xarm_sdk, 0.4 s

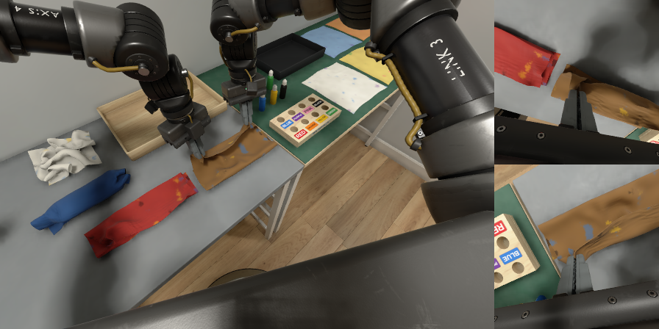R 569 -128 87, -18 -4 -98, -25 97 1, 2. L 482 26 81, -14 -12 -98, 61 -79 2, 2. Base. Head -14 55. Camera 121 -16 514, 56 -14 -82, -24 -97 0
right.set_servo_cartesian([569.1, -128.1, 86.6, 179.6, -10.8, -165.4])
right.set_gripper_position(16)
left.set_servo_cartesian([482.0, 26.0, 81.1, 179.1, 10.6, 37.2])
left.set_gripper_position(19)
base.move(0.0, 0.0, 0.0)
head.move(-13.9, 55.1)

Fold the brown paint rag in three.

right.set_servo_cartesian([544.5, -139.6, 64.3, 178.9, -6.4, -165.3])
right.set_gripper_position(29)
left.set_servo_cartesian([465.0, 16.8, 62.0, 178.6, 6.1, 37.2])
left.set_gripper_position(28)
base.move(-0.1, 0.0, 0.0)
